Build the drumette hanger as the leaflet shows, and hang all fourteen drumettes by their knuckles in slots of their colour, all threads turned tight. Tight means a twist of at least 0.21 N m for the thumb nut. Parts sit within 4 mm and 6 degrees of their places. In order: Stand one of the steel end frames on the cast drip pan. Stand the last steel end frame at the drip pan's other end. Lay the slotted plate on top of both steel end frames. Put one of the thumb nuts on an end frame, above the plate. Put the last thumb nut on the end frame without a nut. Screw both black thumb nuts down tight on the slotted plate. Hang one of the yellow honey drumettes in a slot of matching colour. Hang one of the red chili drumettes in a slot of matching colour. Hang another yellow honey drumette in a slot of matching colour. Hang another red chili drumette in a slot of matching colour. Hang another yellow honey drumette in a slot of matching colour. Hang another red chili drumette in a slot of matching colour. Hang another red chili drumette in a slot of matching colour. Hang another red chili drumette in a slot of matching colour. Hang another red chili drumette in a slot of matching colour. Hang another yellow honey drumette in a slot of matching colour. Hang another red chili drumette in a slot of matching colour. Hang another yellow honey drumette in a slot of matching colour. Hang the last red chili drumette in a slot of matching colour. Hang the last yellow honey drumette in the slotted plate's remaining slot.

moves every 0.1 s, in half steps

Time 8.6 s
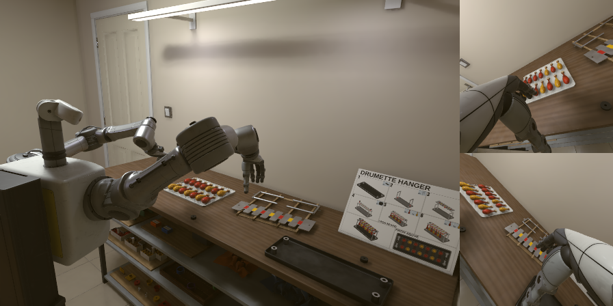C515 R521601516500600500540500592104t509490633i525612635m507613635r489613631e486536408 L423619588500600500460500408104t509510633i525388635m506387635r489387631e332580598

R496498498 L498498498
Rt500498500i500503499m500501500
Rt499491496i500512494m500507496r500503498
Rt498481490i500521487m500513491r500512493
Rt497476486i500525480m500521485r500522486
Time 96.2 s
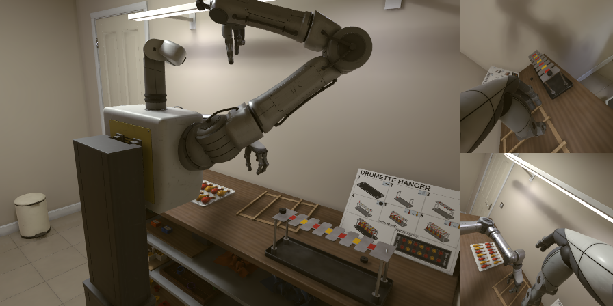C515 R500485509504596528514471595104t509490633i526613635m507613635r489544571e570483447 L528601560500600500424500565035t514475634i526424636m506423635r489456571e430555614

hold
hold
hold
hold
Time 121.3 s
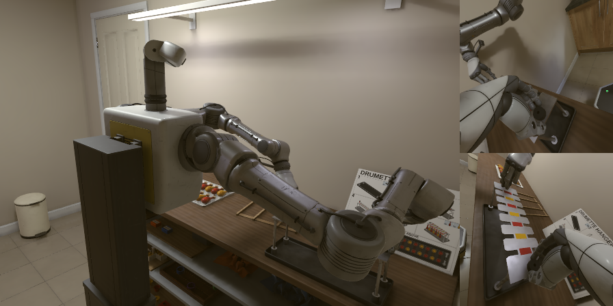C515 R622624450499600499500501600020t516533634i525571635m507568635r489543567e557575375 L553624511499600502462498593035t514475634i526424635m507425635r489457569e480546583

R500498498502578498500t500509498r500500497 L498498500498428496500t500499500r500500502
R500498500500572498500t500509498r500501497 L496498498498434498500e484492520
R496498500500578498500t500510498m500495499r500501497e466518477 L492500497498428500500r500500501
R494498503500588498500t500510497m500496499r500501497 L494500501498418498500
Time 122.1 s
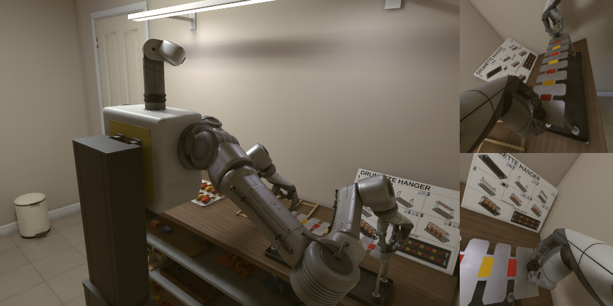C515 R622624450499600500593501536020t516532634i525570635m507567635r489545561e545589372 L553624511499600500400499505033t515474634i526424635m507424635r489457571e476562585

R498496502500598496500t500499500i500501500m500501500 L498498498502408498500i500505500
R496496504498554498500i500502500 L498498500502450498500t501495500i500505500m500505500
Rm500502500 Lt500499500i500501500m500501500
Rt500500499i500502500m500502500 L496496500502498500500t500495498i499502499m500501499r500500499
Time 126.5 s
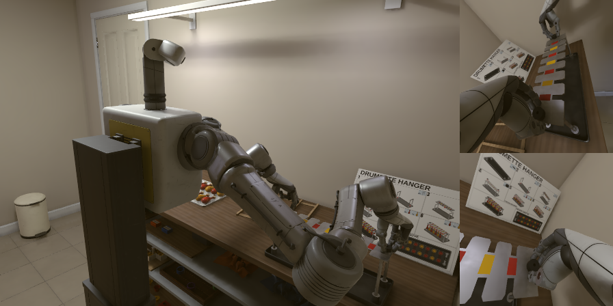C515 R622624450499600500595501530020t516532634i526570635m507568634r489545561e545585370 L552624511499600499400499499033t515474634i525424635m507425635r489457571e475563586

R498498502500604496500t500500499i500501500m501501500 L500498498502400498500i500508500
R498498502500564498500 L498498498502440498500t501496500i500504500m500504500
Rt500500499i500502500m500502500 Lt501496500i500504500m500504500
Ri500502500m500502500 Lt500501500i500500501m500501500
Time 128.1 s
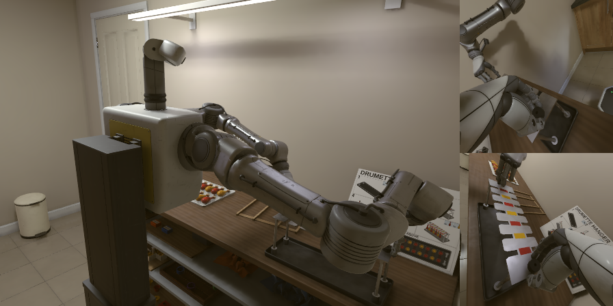C515 R623625450500600499489501599034t514525634i526576635m507576635r490544571e557568373 L553624511501600501472499596020t516467634i525432635m507430635r489455561e479547584

R496496504500390500500t501504500i500497500m500496500 L496496502498606502500t500495499i500503500m500503500
R498496500500384502500t501506500i500495500m500495500 L498496498498612502500t500500499i500501500m500501500r500501501
R498496498500404502500m500495500 L497496494498594502500t500501500i500500499m500500499
R496494498500446502500t501505500i500495500m500495500 L495498494500552502500t500501500i500499499m500499499
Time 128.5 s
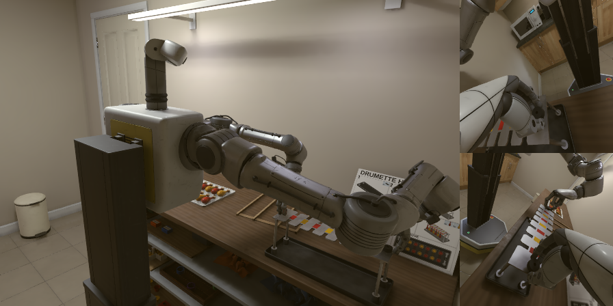C515 R623625450501600501430500572025t515531634i526572635m507572635r490544571e569571389 L553624511500600500535500594022t516468633i526431635m507429635r489456562e488558570

Rt500502500i500499500m499499500 Lt500501500
Rt500505498i499497499m499498499r500500498 Lt500501500i500499500m500499500
R492496501498520500500t500507498m500498499r500500497 L492496501502480500500t499504500i499496500m500496500e495494511
R496498500498564500500t501508498i499495499m500496499r500500497 L496498500502438500500t499504499m500497500e471488551
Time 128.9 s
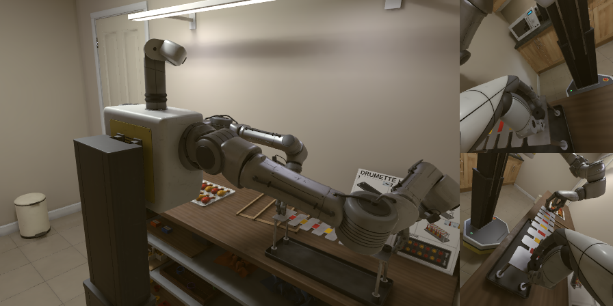C515 R623624450500600500432500573021t516533634i525571635m507569635r490544569e570571390 L553624511500600501532499595028t515471634i525427635m507426634r489456562e488557569

R498498498500600500500t500508498m500496499r500500497 L498498500500406500500t499503500i500497500
R496498496500612500500t500508498i500494499m500496499r500500497 L496498500500394498500i500498500m500499500r500501504e451464575
R496498498500608498500t501510498m500496499r500500497 L494496499500398496500t500501501m500499501r500501506e463428556
R496498500502594498500t501511497r500500497 L496496500498410496500i500499501r500501506
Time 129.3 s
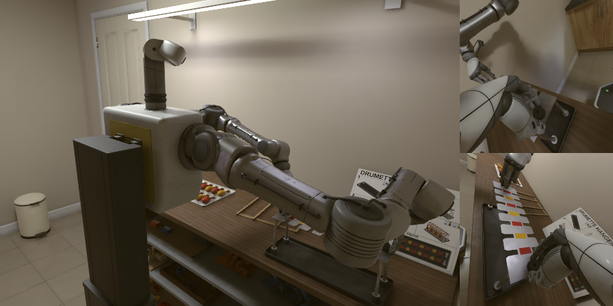C515 R623624450499600498501502600020t516533634i526569635m507568635r490544565e558567374 L553624511500600502462498593033t515474634i525425635m507425635r489457567e480548583

R498498498502582498500t501511497r500501497e473492470 L496498498496422498500m500499501r500500505e482460522
R498500500502580498500t501511497i499494498r500501497e463510467 L496500498498426498500t500501500e476522522
R496500502500586498500t501511497e456560478 L494500497500420498500r500500502
R494498503500594498500t501511497r499501498e457592494 L496500498500412496500r500500501
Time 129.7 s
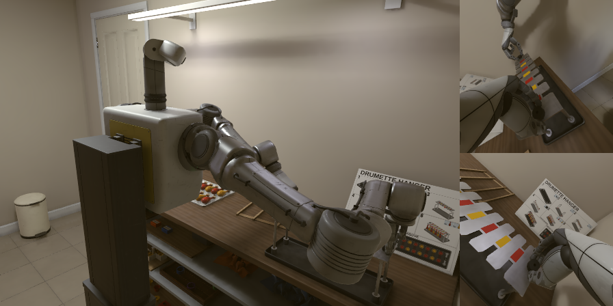C515 R623624450498600499557502582019t516533634i526569635m507568635r490545562e549569366 L552624511498600501419498558034t514475634i525424636m507424635r489457571e475548588

R498498502500604498500t501511497i499495499 L498498498500402496500
R498498502500612496500t501509498i499496499 L500498498500394496500t500499500i500502500m500501500
R498498500500616496500t500504499i500498499m500499499 L500498498502388496500t501495500i500506500m500505500
R498498500500614496500t500499500i500500499m500501500r501499501 L500498498502390498500e542560430
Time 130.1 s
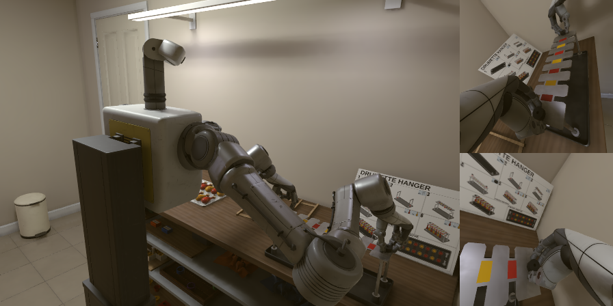C515 R622624450499600500598501518020t515532634i526569635m507568635r489546561e546587371 L553624511500600500401499487029t515472634i525428636m507427636r489457571e476567584

R500498502500580498500i500501500 L500496498502424498500t501496500i500506500m500505500
R498496504498536498500m500501500 L498498500502466500500t501496500m500504500
Rt500501500i500502501m500502500 Lt500499500m500501500
Rt500499500i500503500m500503500 Lt500495499i500503499m500502499r500500499
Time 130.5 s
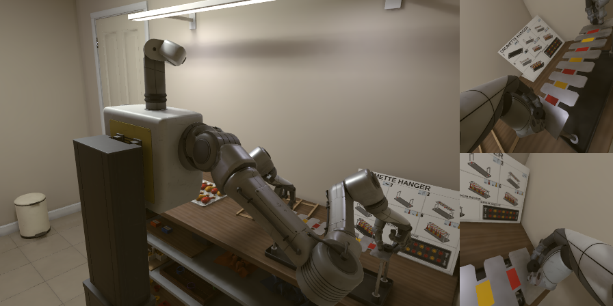C515 R623624450500600500600500492025t515530634i526571635m507570635r490545561e550593378 L553624511500600500407500463023t515471634i525432636m507431636r489457571e479571577

Rt499495499i500506500m500506500r500500502 L496498500502502500500t501491498i500505498m500503498r500500497
R498500500500468500500t499495499i500504500r500499505 L498498500502532500500t501490497
R500500498500422502500m500504500r500499506 L498498500500574500500t501489497i499506498m499505498r500500497e472464549
R498498496500392502500t500499500i500501500r500499506 L496498500500602500500t501489497r500500497
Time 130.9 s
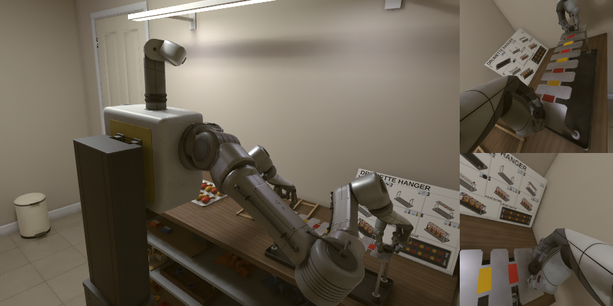C515 R623625450499600499596501527035t514525634i526575635m507575635r490544567e547589374 L553624511499600501400499496020t515469634i526432635m507432634r489457567e477568581

R496494498502384500500r500500505e489420449 L494498503498610500500t501489498r500500497
R496496500502386500500 L496498500498608500500t501489497i499507498m500504499r500500497
R498496500504392500500e527416489 L496498500498604500500t501489497r500499497
R500494498504402500500 L498498500496594500500t500490497r500499497
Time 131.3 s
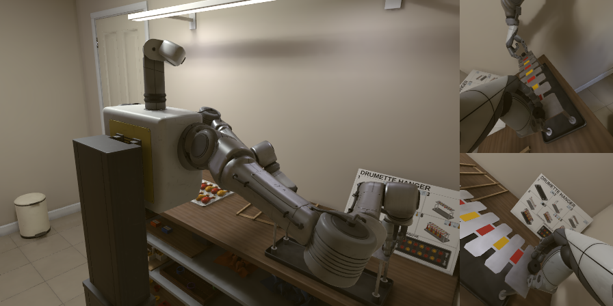C515 R622625450499600498557502582035t514525634i526576635m507576635r490544571e548571366 L552624511500600502419498559020t515469634i526432635m506432635r489456564e474552589

R500494498504414500500 L500498502496580500500t500490498
R498492500502424500500 L500496502498572500500t500489498r500499498e524484476
R496494500502422502500 L498496500500574500500t500489497e512568483
R496494502502408502500 L496498500500588502500t500489497r500499499
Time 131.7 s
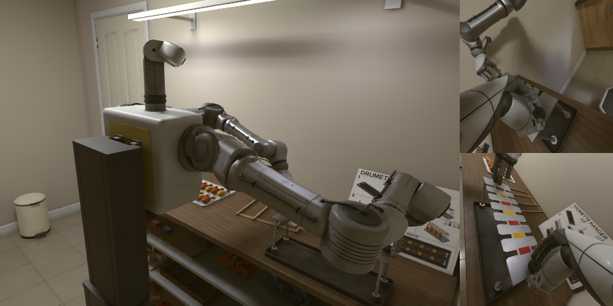C515 R623625449500600499494501600035t514525634i526576635m507576635r490544571e556568372 L553624511500600502469499595020t515469634i526432635m507432635r489455561e478547585

R496494504500394500500t500501500i499498500m500499500 L496498502498600502500t500492498i499505499m500503499
R496498502500386500500t501504500i499496500m500496500 L496498498498608502500t500498500i500502500m500501500
R498496500500392502500i500496500 L496498496498602502500t500501500i500500499m500499500r500501501
R498494500500432502500i500496500m500496500 L496498496500564502500i500500499e546508428
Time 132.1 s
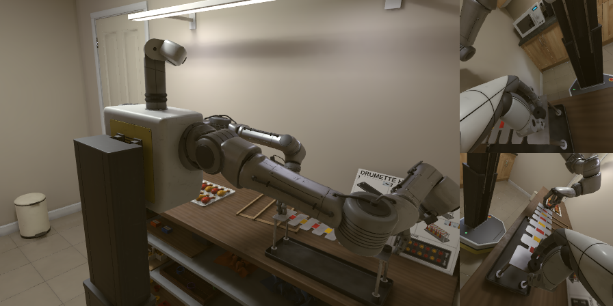C515 R623625450500600501428500569028t515528634i526573635m507572635r490544571e569570388 L553624511501600500538500593022t515469634i526431635m507432635r489455561e487558571

R494494501t500503500i500496500m500496500 L496498498500526502500t500501500i500500499m500499500
R490494499498496500500i500501500m500496500 Lt500502500i500499500m500498500
R492494499498510500500t500503501i500501500 L492496501500490500500t499504500i500498500m500496500
R496498500500550500500t500503500 L496498500502450500500t499505500i499494500m500494500r500500503
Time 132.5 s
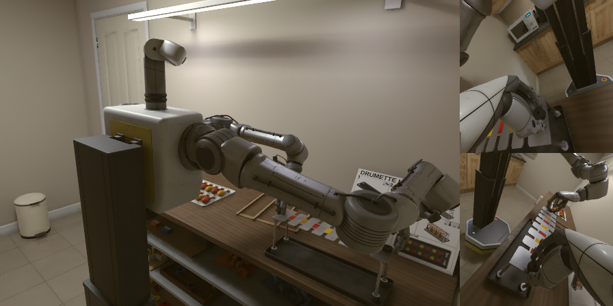C515 R623624450500600499429500571024t515530634i526572635m507569635r490544571e570570390 L553624511500600500536500593027t515472634i526429635m507428635r489456562e489557568

R498500500500592500500t500501500i500498500 L498500500502412500500r500501506e454484572
R496498498500610500500t500505498i500496499m500498499r500500498 L496498500500396498500m500497500r500501506
R494494497502610498500t500509498i499494499m500496499r500500497 L494496499500396496500r500501506e460438562
R496494496502598498500t500510498m500496499 L494496499498408496500m500499500e477412536
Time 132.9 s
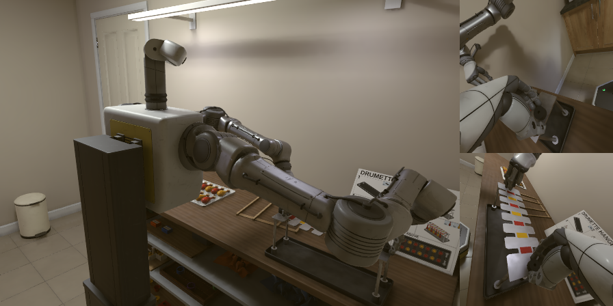C515 R623625450499600499496501600020t516533634i526570635m507568635r490544569e559567375 L553624511500600502467498594034t514475634i525424635m507424635r489457570e480550583

R498496498502584498500t500508498r500500497e458486454 L494498499498422498500e486432519
R498498500502576498500t500509497i499493498m499494498r500500497e478500478 L496500498498428498500e482498522
R496498502500580498500t500509498r500500497e460542476 L496500496498424498500
R494496503500590498500t500510497r500500497e455594492 L494498499498414498500
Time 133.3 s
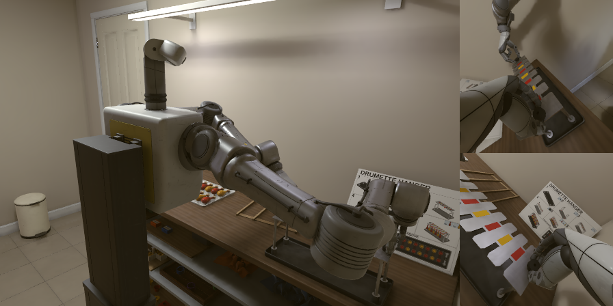C515 R623625450499600499551502586019t516533634i525569635m506566635r490544565e550567367 L553624511499600501423498564035t514475634i525424635m507424635r489457571e476546588

R496496502502600496500t500510498r500501497e461612510 L496498498500404496500r500500501
R498496500502608496500t500510497i500495499r500501497 L498498498500396496500
R498496500500614498500t500506498i500497499m500498499r500500499 L500498498500390496500t500497500i500502500m500502500
R498496502500618498500t500501500i500499500m500499500r500499502 L500498498502388498500t501495500i500504500m500504500
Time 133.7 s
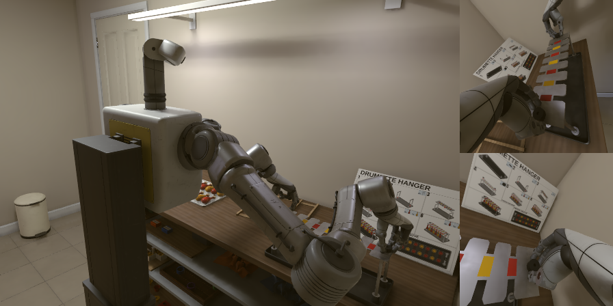C515 R622625450499600500597501526019t516532634i526569635m506566635r490544562e545587371 L553624511499600499400499495033t515474634i525425635m507425635r489457572e475565585

R498496502498598498500t500499500i499501500m500501500 L498498498502408498500m500504500
R498496502498554498500 L498498498504450498500t501496500i500504500m500504500
R498496502498518498500t500500499i500502500m500502500 Lt500499500i500504500m500504500
Ri500502500m500502500 L496498500502498500500t500501500i500504500m500504500
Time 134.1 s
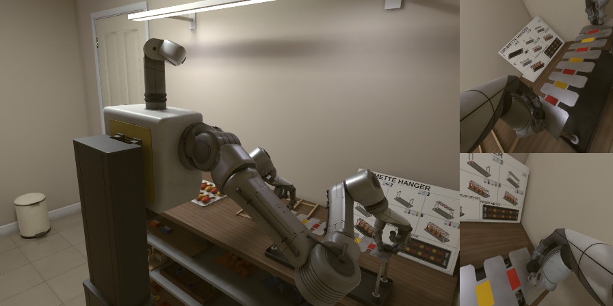C515 R623625450500600500600500492023t515529634i525570635m506567635r490544565e549595379 L553624511500600500407500463025t515470634i525429635m507429635r489457572e480571577

R496498500500478500500t500497500i500505500m500505500 L496498500500520500500t500498500i500499500m500499500
R498498500500434500500t499496500i500505500m500507500r500500503 L496500500500562502500t501492498i500502499m500502499r500499498e480468540
R498498498500400500500t499495500m500507500r500500505 L496498500500596502500t501488498i500504499m500504499r500500497
R496496498500386500500t500498500r500500505 L496498500500610500500t501488497r500500497e469438555
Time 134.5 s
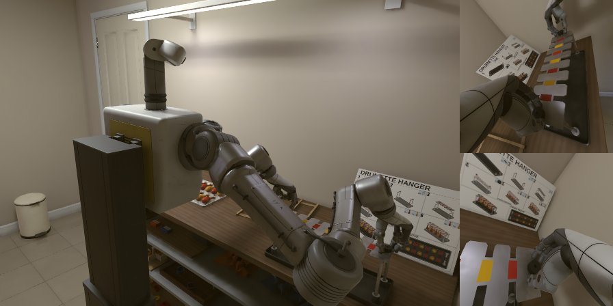C515 R623625450499600499592501540034t514525634i525576635m506575635r490543568e546588372 L553624511499600501400499510020t516468634i526431635m507431635r489457569e476566584

R496496498502386500500r500500504e504412459 L496498502498610500500t501490497r500500497
R498496498502390500500 L496498502498604500500t500490498i499505499m500506498r500500497
R500496498504398500500e535436505 L498498500496596500500t500491498r500500497
R500494498504412500500e523470510 L500496502496584500500t500491498r500500497e533394471
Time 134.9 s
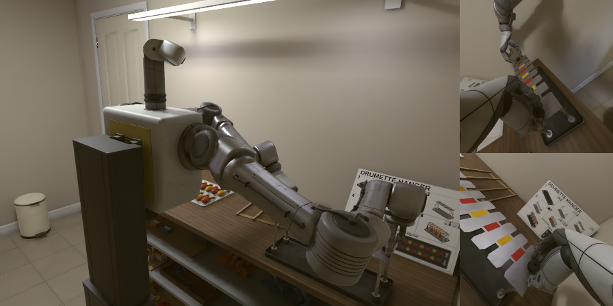C515 R623625450500600499539501592035t514525634i525576635m506576635r490543571e549571367 L553624511500600501432499573020t516467634i526431635m507431635r489457566e476547588

R498494500504422502500e520496518 L500496502498572500500t500490497r500499497e525460472
R496496500500426502500 L500496500500568500500t500490497r500499497e514546483
R498494504500416502500 L496498500500580502500t500490497r500499497
R498494504500400500500 L496498502498596502500t500491498m500505498
